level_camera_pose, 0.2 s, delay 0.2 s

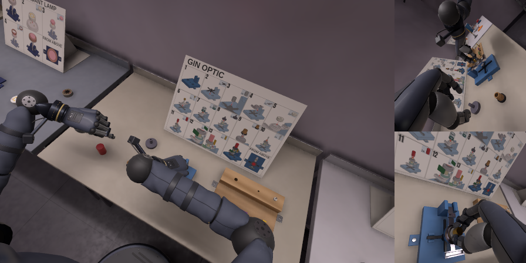R -6 673 282, 0 100 1, 84 0 55, 10, tips 15 35 125, 24 60 125, 6 60 126, -10 43 56, -22 42 51. L -247 615 384, 46 87 15, -86 40 30, 22, tips 15 -21 124, 15 -73 125, 7 -43 74, -10 -40 66, -22 -39 59. Camera 1647, 10 82 57, 99 -12 0
R499668321500600501584500555010t500500500i500500500m500500500r500500500l500500500 L438654346546587515414540530022t500500500i500500500m500500500r500500500l500500500

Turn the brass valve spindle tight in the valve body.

R499668320501600500589499545000t502512497i499495498m500492497l501499500 L438654346546587515414541530022t500499500m500500499
